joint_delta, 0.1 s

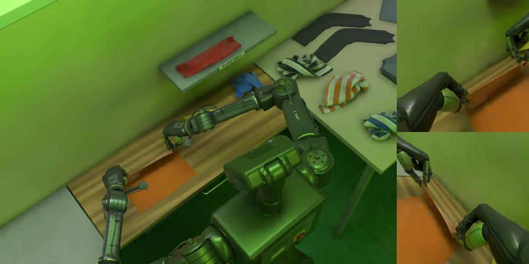R joints 83 31 -102 96 49 -37 63, 545 -10 889, 4 23 -97, 88 45 14, 0, tips 15 32 124, 23 46 124, 6 46 125, -10 43 56, -22 41 51. L joints 35 55 -46 107 41 -37 40, 545 201 888, 27 -31 -91, -92 20 -34, 0, tips 14 -39 125, 24 -48 125, 6 -49 126, -10 -43 56, -22 -42 51. Torso joints 415. Base. Camera -325 439 2433, 46 -31 -83, -62 -79 -5

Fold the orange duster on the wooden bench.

R492520499555455489504500t501513496i498494498m500494497r500500500l500500500 L428529527555409542556500t503482494i497508497m499509495r500500500l501501500 B500500500
